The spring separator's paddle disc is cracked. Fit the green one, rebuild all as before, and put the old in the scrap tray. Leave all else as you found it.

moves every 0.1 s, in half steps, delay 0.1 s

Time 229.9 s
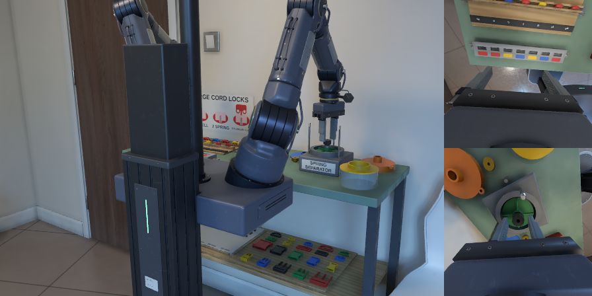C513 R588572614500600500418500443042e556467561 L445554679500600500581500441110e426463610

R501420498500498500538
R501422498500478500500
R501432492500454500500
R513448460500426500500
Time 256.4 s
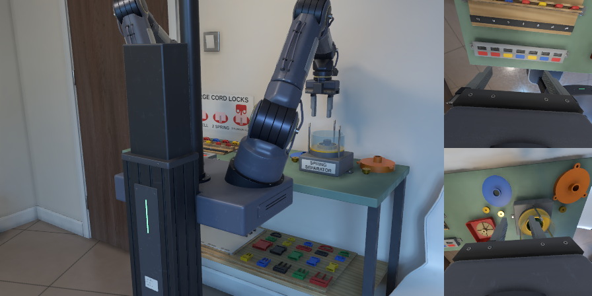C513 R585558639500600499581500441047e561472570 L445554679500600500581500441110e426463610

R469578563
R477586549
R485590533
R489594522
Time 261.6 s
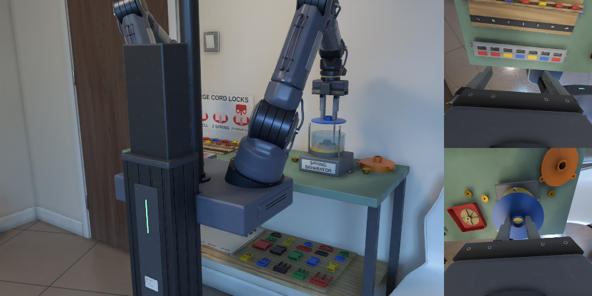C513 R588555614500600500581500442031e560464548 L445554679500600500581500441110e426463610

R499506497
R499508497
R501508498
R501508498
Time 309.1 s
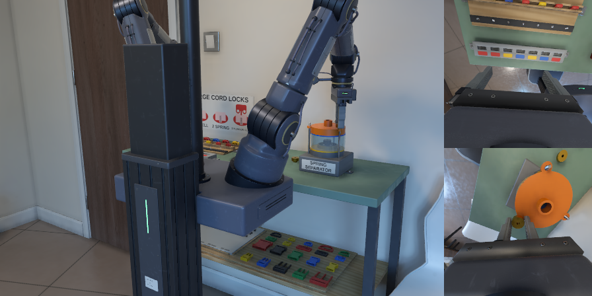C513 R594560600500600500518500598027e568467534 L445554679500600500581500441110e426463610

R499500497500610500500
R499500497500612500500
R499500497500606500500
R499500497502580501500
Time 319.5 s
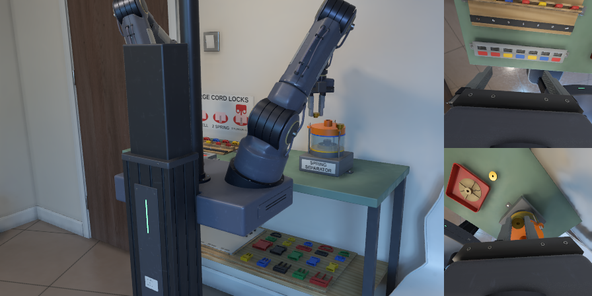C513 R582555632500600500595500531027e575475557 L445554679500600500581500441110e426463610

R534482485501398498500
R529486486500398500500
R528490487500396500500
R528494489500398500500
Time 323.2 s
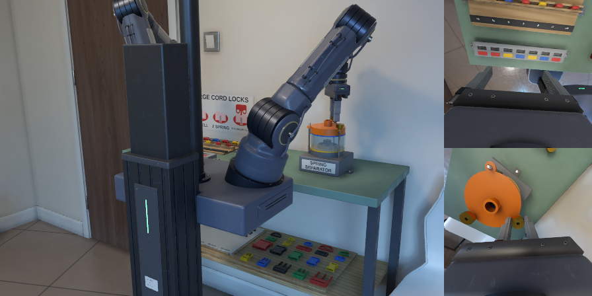C513 R596559627500600500505500600027e586481552 L445554679500600500581500441110e426463610

R501498496500608500500
R500498496500610500500
R500498496500612500500e487490506
R500498496498608499500
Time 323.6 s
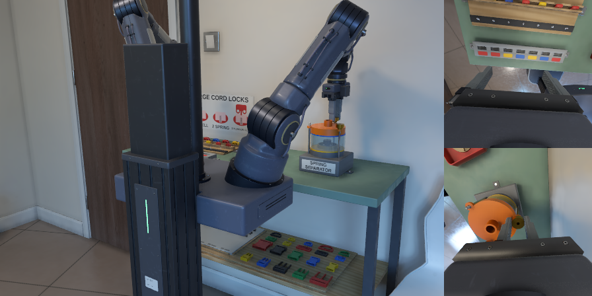C513 R596559627500600500577500564027e582478553 L445554679500600500581500441110e426463610

R500498496498610499500
R500498494500612500500
R498498493500612500500
R498498495498610499500
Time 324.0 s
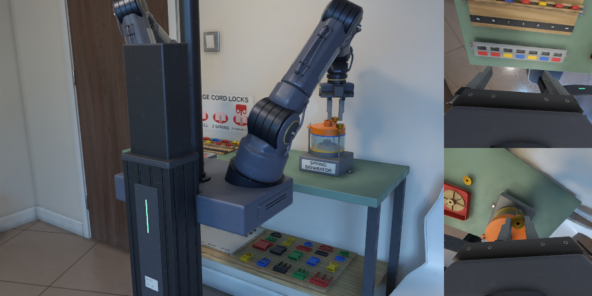C513 R596559627500600501599500485027e578476555 L445554679500600500581500441110e426463610

R498498495497608501500
R498498495499612502500
R498498495500610500500
R498498495499612502500
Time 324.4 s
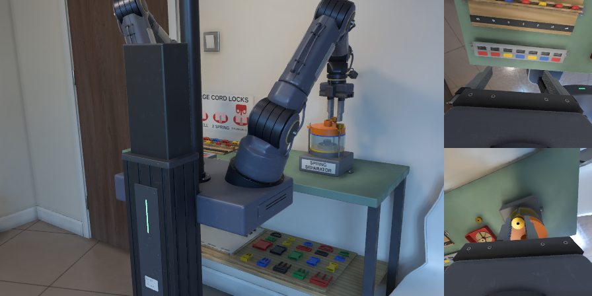C513 R597559627501600500556500417027e574473557 L445554679500600500581500441110e426463610

R498498495499610502500
R497498497500612500500e486496509
R497498497500610500500
R497498497500608500500
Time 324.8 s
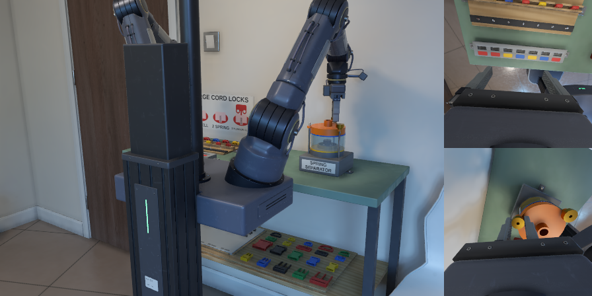C513 R597559627500600500475500403027e570472559 L445554679500600500581500441110e426463610

R497498497500610500500
R497498497500608500500
R497498497500608500510
R496498499502610501509
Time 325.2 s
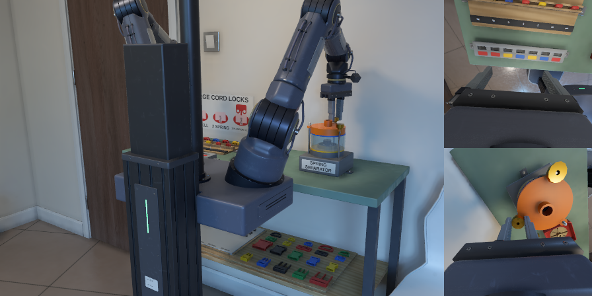C513 R597559627500600500411500454027e565470561 L445554679500600500581500441110e426463610

R498498499500594500500
R498498499500518500500
R499500497500434500500
R501500496500396500500
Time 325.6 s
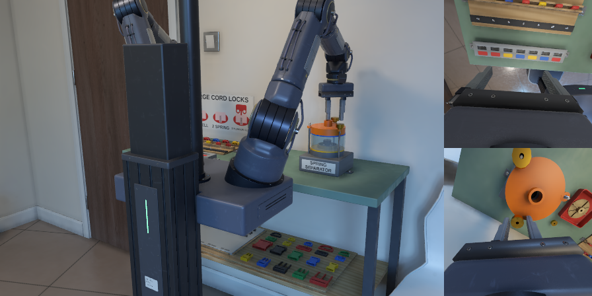C513 R596559627500600500401500487036e562470563 L445554679500600500581500441110e426463610

R501500498500390500500
R501498498500390500500
R499498497500388500500
R499498497500390500500e527508485
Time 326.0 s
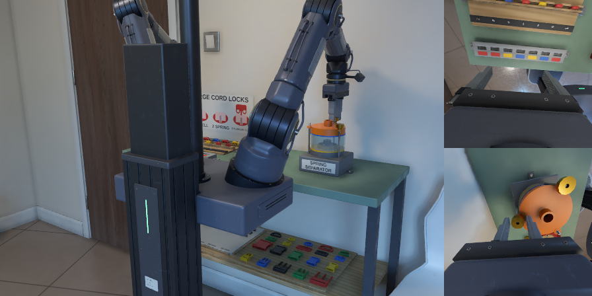C513 R596559627500600500451500413036e567471560 L445554679500600500581500441110e426463610

R499500497500388500500
R501500498500390500500
R499498497500392500500
R499498497499390502500
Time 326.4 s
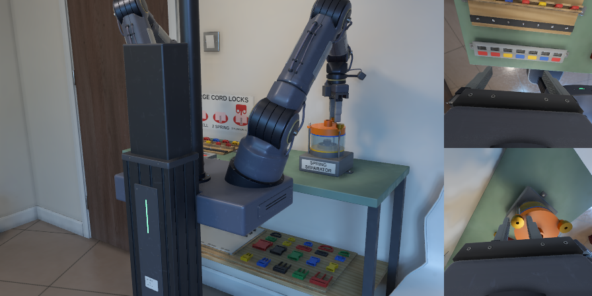C513 R596559627501600500523500403036e571472558 L445554679500600500581500441110e426463610

R499498497500390500500
R501500498500388500500
R501500498500390500500
R501500498500388500500
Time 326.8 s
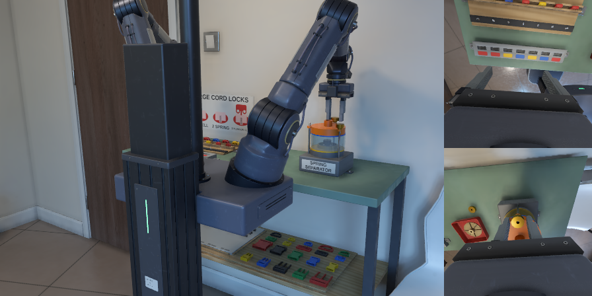C513 R596559627500600500587500451036e575474556 L445554679500600500581500441110e426463610

R498498499500390500500
R499498497500390500500
R499498497500390500500
R499500497500388500500
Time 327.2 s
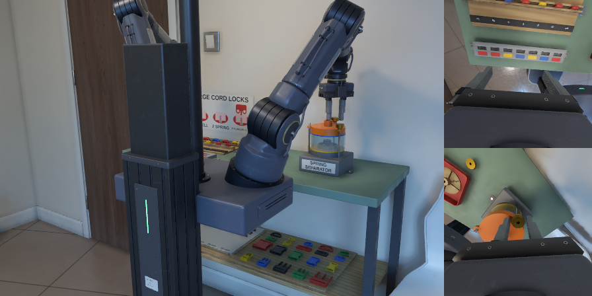C513 R596559627500600500594500533036e579476554 L445554679500600500581500441110e426463610

R501500498500392500500e523518492
R499500497500390500500
R499498497500390500500
R498498499500390500500
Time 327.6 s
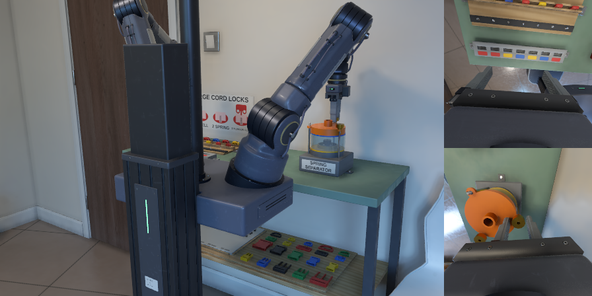C513 R596559627500600500539500592036e584480552 L445554679500600500581500441110e426463610

R501498498500390500488
R501500498500388500500
R499498497502398501500
R499498497500438500500
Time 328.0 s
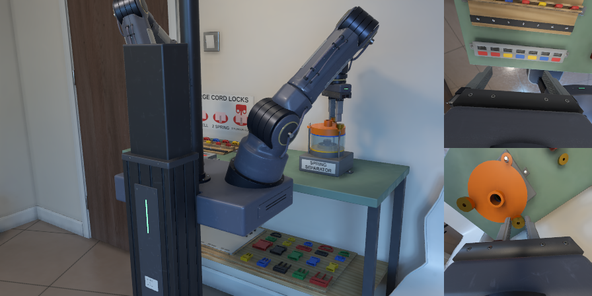C513 R596559627500600500458500591028e587483551 L445554679500600500581500441110e426463610

R499498497500478500494
hold
hold
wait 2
R499498497500548500500
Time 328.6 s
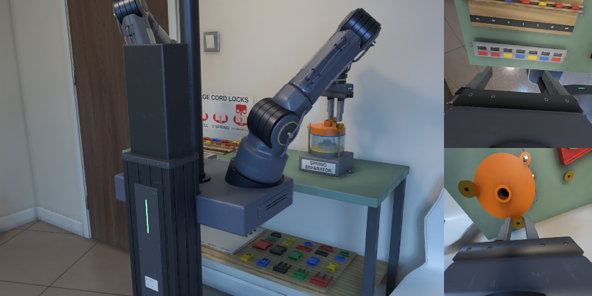C513 R596559627500600500442500581027e589484551 L445554679500600500581500441110e426463610

R500498496500594500500
R500498496500608500500e487488506
R500498496500610500500
R499498497500610500500
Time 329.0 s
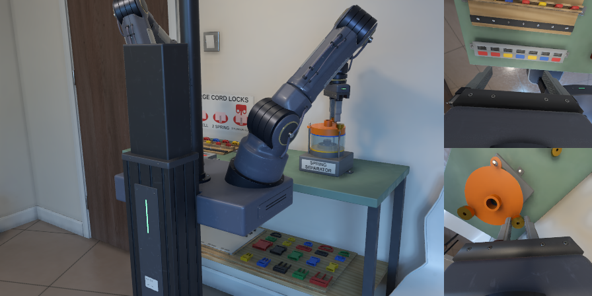C513 R596559627500600500493500600027e586481551 L445554679500600500581500441110e426463610

R499498497500608500500
R499498497500610500500
R500498496500612500500
R500498496500610500500
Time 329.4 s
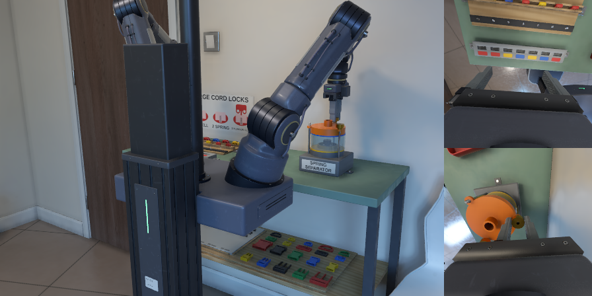C513 R596559627500600500570500571027e582478553 L445554679500600500581500441110e426463610

R500498496500610500500
R500498496500612500500
R500498496500610500500
R499498497500610500500
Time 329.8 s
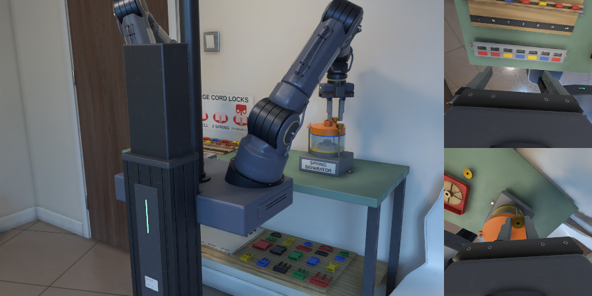C513 R596559627500600500600500496027e578475555 L445554679500600500581500441110e426463610

R499498497500610500500e488494508
R499498497500608500500
R500498496499610502500
R500498496500610500500
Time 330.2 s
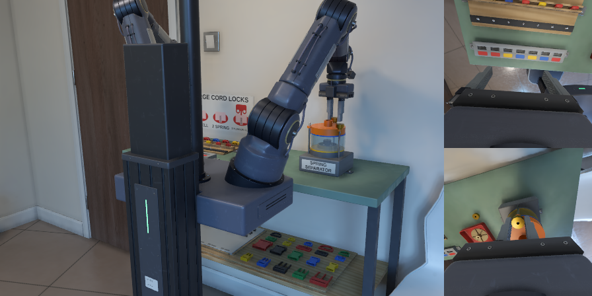C513 R596559627500600500564500423027e574474556 L445553679500600500581500441110e426463610

R499498497500610500500
R499498497500608500500
R499498497500612500500
R499498497500612500500
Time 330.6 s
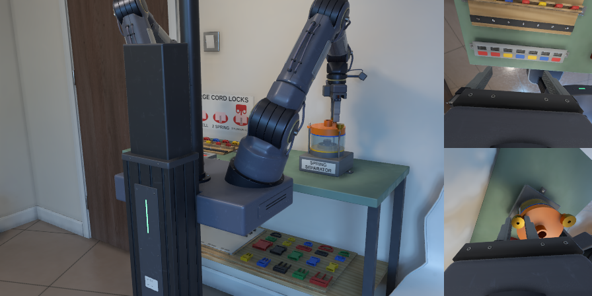C513 R596559627500600500487500401027e570472559 L445554679500600500581500441110e426463610

R499498497500610500500
R499498497500610500500
R499498497500610500510
R499498497500612500508
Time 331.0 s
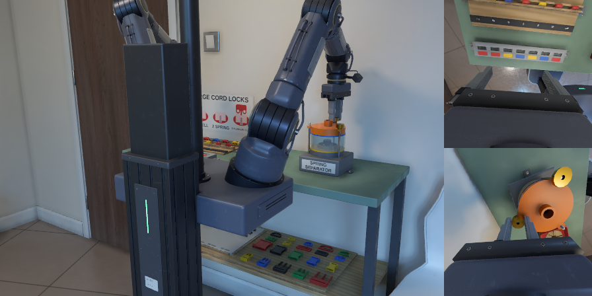C513 R596559627500600500417500444027e565470562 L445554679500600500581500441110e426463610

R499498497500594500500e488498508
R499500497500516500500
R501500498500434500500
R501500496500394500500
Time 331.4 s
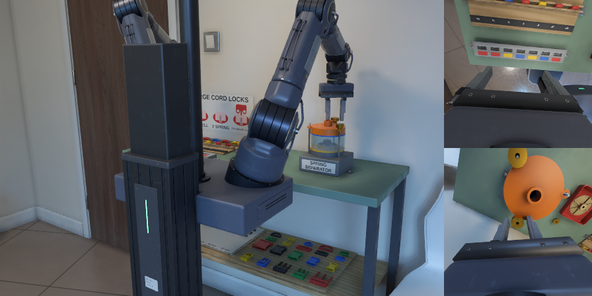C513 R596559627500600500400500496037e563470563 L445554679500600500581500441110e426463610

R500498496500390500500
R499498497500392500500
R501498498502390501500
R501498498502390501500
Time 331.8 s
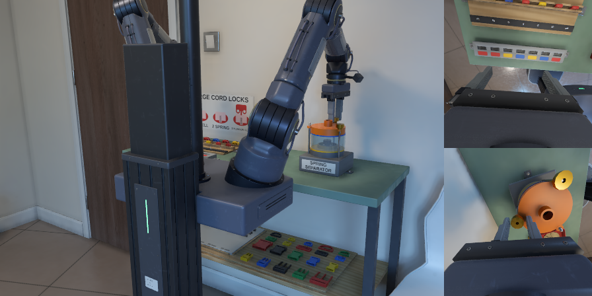C513 R596559627500600500434500425035e567471560 L445554679500600500581500441110e426463610

R499498497500388500500
R499500497500390500500
R501500498500388500500
R499498497500390500500
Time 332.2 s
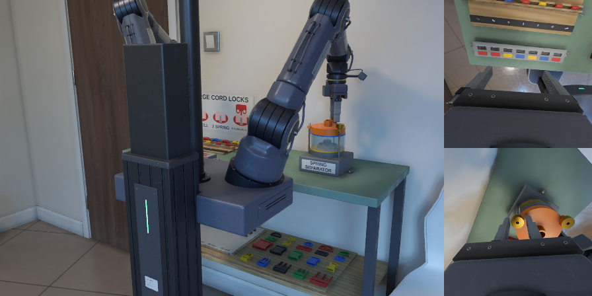C513 R596559627500600500512500401035e571472558 L445554679500600500581500441110e426463610

R498498499500390500500
R499500497500390500500
R501500498500388500500e523514490
R499498497500388500500
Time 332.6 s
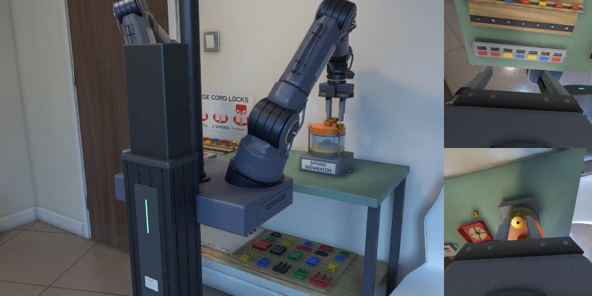C513 R596559627500600500581500442035e575474556 L445554679500600500581500441110e426463610

R501498498500390500500
R499498497500388500500
R499500497500388500500
R498500499500390500500
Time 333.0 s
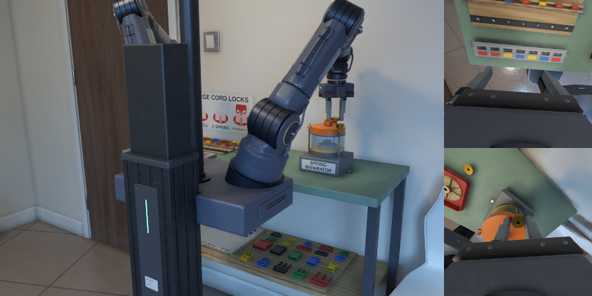C513 R596559627500600500597500522035e579477554 L445554679500600500581500441110e426463610

R501500498500392500500
R501498498502388501500
R499498497502390501500
R499498497501392498500e523518492
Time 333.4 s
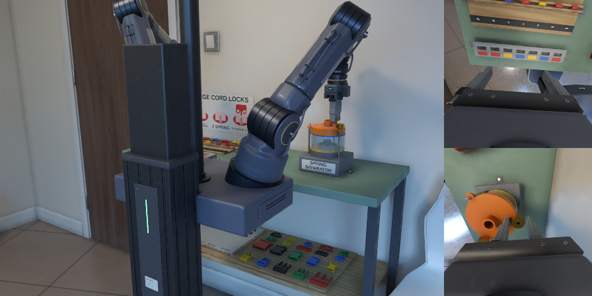C513 R596559627500600500548500588035e583479553 L445554679500600500581500441110e426463610

R498500499500390500488
R499500497500388500500
R501498498500398500500
R499498497500438500500
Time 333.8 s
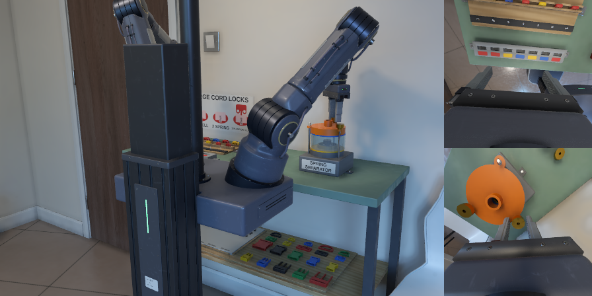C513 R596559627500600500467500594029e588483551 L445554679500600500581500441110e426463610

R499498497500480500500
R499498497500496500494
hold
hold
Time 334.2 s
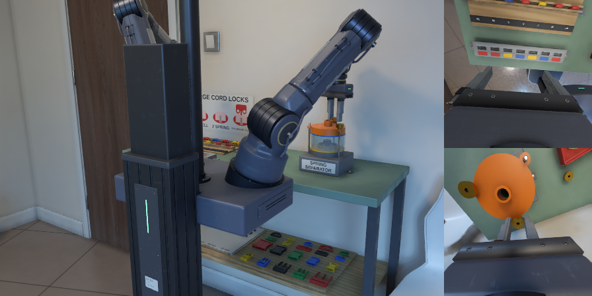C513 R596559627500600500442500581027e589484551 L445554679500600500581500441110e426463610

hold
R499498497500548500500
R499498497500594500500
R499498497500608500500
R500498496500608500500
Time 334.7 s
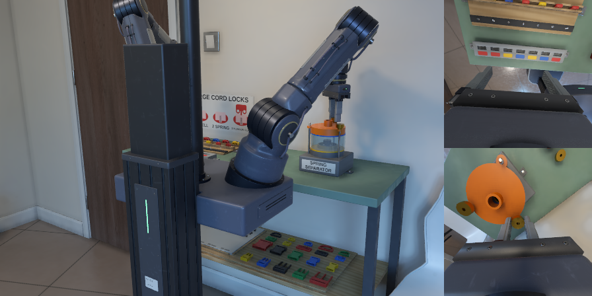C513 R596559627500600500493500600027e586482552 L445554679500600500581500441110e426463610

R500498496500612500500
R500498496500610500500
R500498496500610500500
R500498496500610500500e488490508
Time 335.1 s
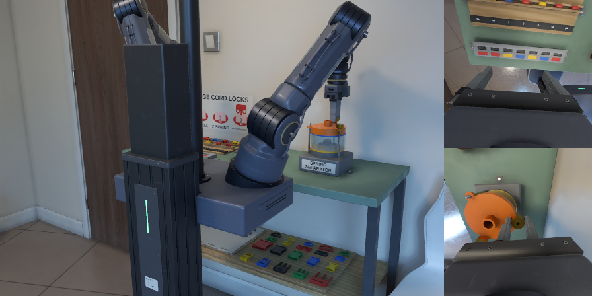C513 R596560627500600500570500571027e582478553 L445554679500600500581500441110e426463610

R500498496500610500500
R500498496500608500500
R500498496498610499500
R498498495497610501500
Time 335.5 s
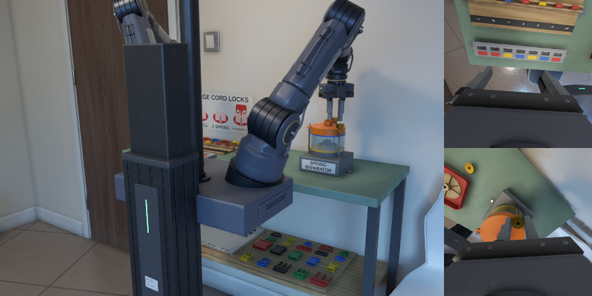C513 R596560627500600501600500506027e579476554 L445554679500600500581500441110e426463610

R498498495500610500500
R498498495500610500500
R498498495499612502500
R498498495499610502500
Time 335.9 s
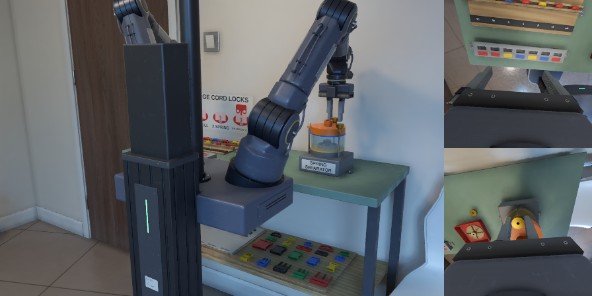C513 R597560627501600500571500430027e575474556 L445554679500600500581500441110e426463610

R498498495499610502500
R497498497500610500500
R497498497500610500500e486496509
R497498497500610500500
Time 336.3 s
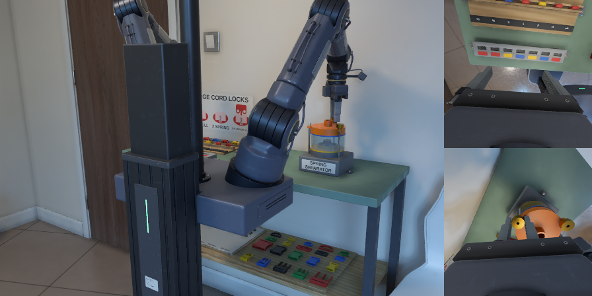C513 R597560627501600500496500400027e571472558 L445554679500600500581500441110e426463610

R497498497499610502500
R497498497499608502500
R497498497500610500500
R497498497500610500510
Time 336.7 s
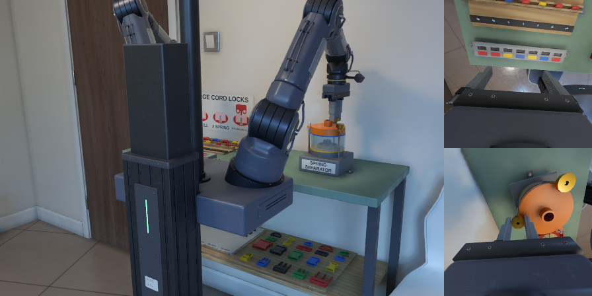C513 R597560627500600500423500436027e567471561 L445554679500600500581500441110e426463610

R499498497500612500508
R499498497500594500500
R499498497500518500500
R499498497500438500500
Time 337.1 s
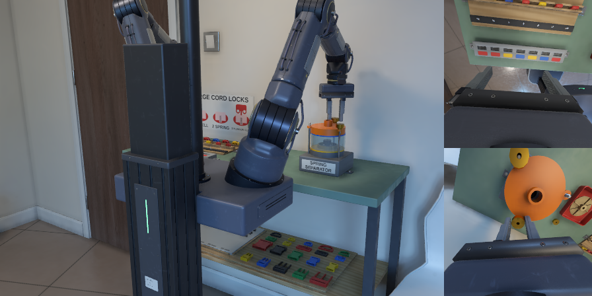C513 R596560627500600500400500501035e562470563 L445554679500600500581500441110e426463610

R501500498500428500500
R501500498500450500500
R499498497500460500500
R499498497500464500500
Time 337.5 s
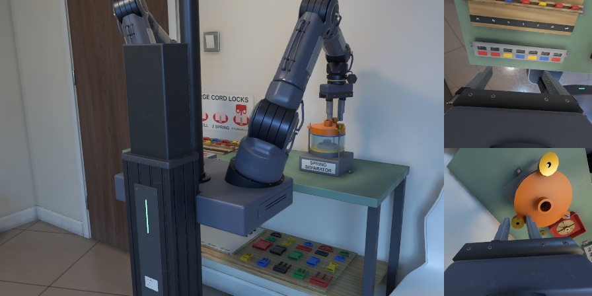C513 R596560627500600500410500456035e564470562 L445554679500600500581500441110e426463610

R499498497500464500500
R501498498500458500500
R501500498500432500500
R499500497500406500500e524508488
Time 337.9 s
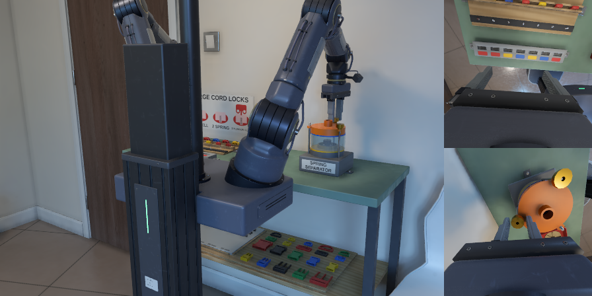C513 R596560627500600500429500429035e566471561 L445554679500600500581500441110e426463610

R499498497500394500500
R501498498502392501500
R499498497500390500500
R499500497500388500500
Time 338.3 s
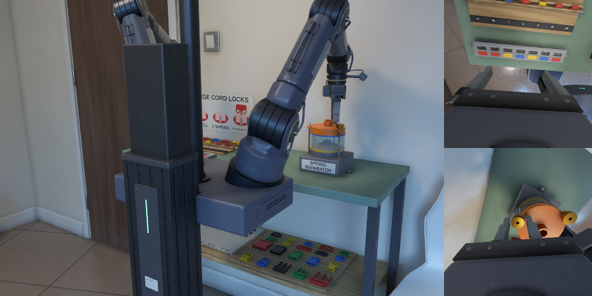C513 R596560627500600500501500400035e570472558 L445554679500600500581500441110e426463610

R498500499500390500500
R501500498500392500500
R501498498500390500500
R499498497500388500500
